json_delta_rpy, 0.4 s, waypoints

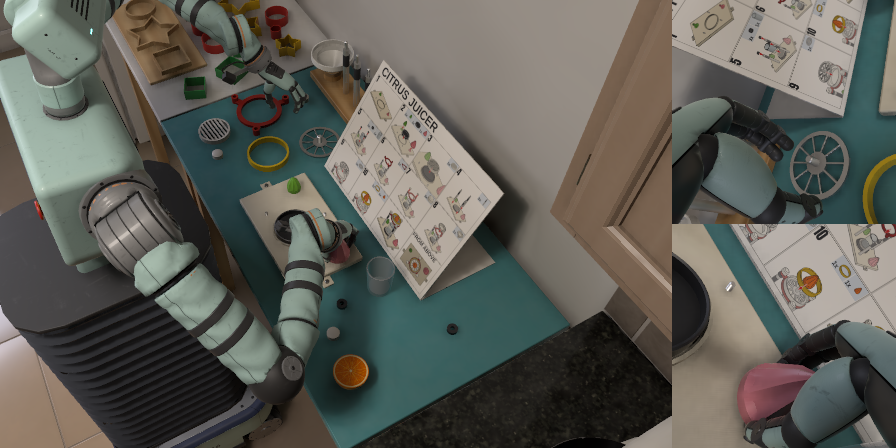R 408 -185 829, -3 1 -100, 94 34 -3, 45, tips 13 11 104, 18 67 105, 3 68 105. L 462 163 932, 0 0 -100, -77 64 0, 43, tips 12 -12 105, 17 -67 105, 3 -67 105. Base. Camera 33 -878 1999, 28 52 -81, 88 -48 -1

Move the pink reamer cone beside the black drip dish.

{"right": {"position": {"x": -0.3, "y": 0.5, "z": -2.5}, "rotation": {"roll": 0.0, "pitch": -0.1, "yaw": 0.0}, "grip": 0.38, "thumb": {"thumb_x": 0.0, "thumb_y": 7.8, "thumb_z": 0.0}, "index": {"index_x": 0.0, "index_y": -5.2, "index_z": 0.0}, "middle": {"middle_x": 0.1, "middle_y": -3.2, "middle_z": -0.2}}, "left": {"position": {"x": -0.1, "y": -0.1, "z": 0.1}, "thumb": {"thumb_x": 0.6, "thumb_y": 0.5, "thumb_z": 0.0}, "index": {"index_x": 0.0, "index_y": -0.3, "index_z": 0.2}, "middle": {"middle_x": 0.0, "middle_y": -0.2, "middle_z": 0.0}}, "base": {"forward": 0.1, "left": 0.0, "turn_left": 0.0}}
